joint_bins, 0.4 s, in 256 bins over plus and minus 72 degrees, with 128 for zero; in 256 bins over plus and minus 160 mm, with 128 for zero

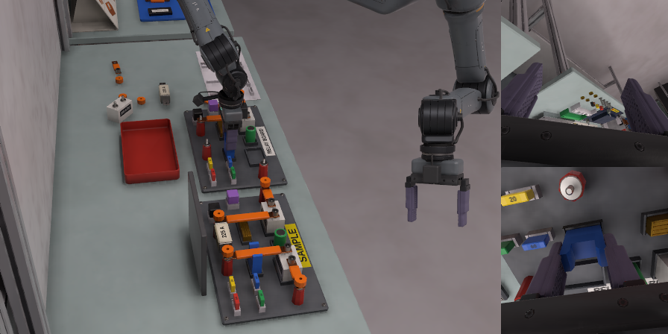R joints 67 32 -111 102 -61 -26 9, 346 -146 72, 0 0 -100, -53 -85 0, 45. L joints -19 15 20 126 17 -89 -16, 363 506 237, 31 41 -86, -26 90 34, 94. Torso joints 628. Base. Camera 1332 897 1098, -57 -55 -61, -72 69 5

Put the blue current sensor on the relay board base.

128 128 127 127 130 128 127 97 128 128 128 128 128 128 128 255 127 128 128 128
